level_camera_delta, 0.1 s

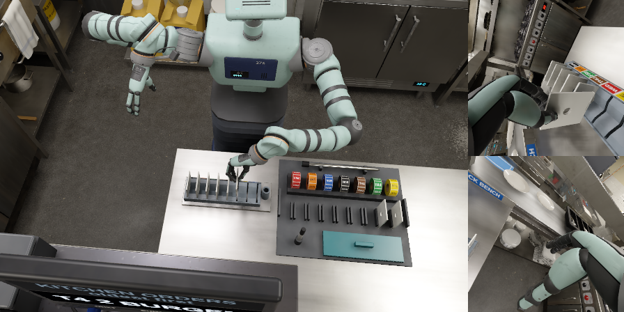R -259 887 696, 0 100 0, -45 0 -89, 81, tips 13 -10 103, 18 89 104, 3 90 105. L 14 1092 546, -9 93 -35, 99 5 -13, 0, tips 12 -33 104, 19 -46 105, 5 -45 105. Base. Camera 1249, 0 87 50, 100 0 0

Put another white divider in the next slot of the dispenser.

R501500500500500500500 L501524500501502501500t500490497i499505498m500505497 B500500500
